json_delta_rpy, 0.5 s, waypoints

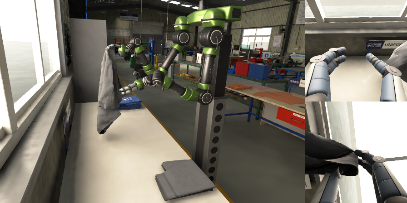R 674 -150 681, 95 32 5, -5 -1 100, 0, tips 0 -5 145, 12 5 148, -12 4 147. L 624 146 450, 94 0 -34, -3 -99 -10, 49, tips 0 33 146, 12 -32 147, -12 -32 147. Base. Camera 813 1371 746, -29 -91 -28, -96 29 3

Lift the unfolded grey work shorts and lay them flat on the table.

{"right": {"position": {"x": 0.0, "y": -0.2, "z": 0.4}, "rotation": {"roll": 0.0, "pitch": -0.1, "yaw": 0.1}, "thumb": {"thumb_x": 0.0, "thumb_y": 32.3, "thumb_z": -22.5}, "index": {"index_x": 0.0, "index_y": -27.1, "index_z": -16.4}, "middle": {"middle_x": 0.0, "middle_y": -25.8, "middle_z": -14.7}}, "left": {"position": {"x": -77.6, "y": 0.7, "z": -18.4}, "rotation": {"roll": 6.8, "pitch": 2.6, "yaw": -2.6}, "grip": 0.40, "thumb": {"thumb_x": 0.0, "thumb_y": 1.1, "thumb_z": 0.0}, "index": {"index_x": 0.0, "index_y": -1.2, "index_z": 0.0}, "middle": {"middle_x": 0.0, "middle_y": -1.2, "middle_z": 0.0}}, "base": {"forward": 0.0, "left": -0.1, "turn_left": 0.0}}
